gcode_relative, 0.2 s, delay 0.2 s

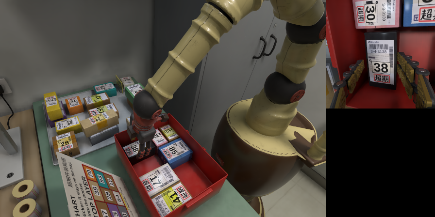R 566 -75 75, 7 -28 -96, -22 93 -29, 70. Base. Camera 657 395 672, -28 -71 -65, -94 33 5

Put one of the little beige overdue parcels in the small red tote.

G91 G1 X0.0 Y0.0 Z0.0 A0.0 B0.0 C0.0 S47.7
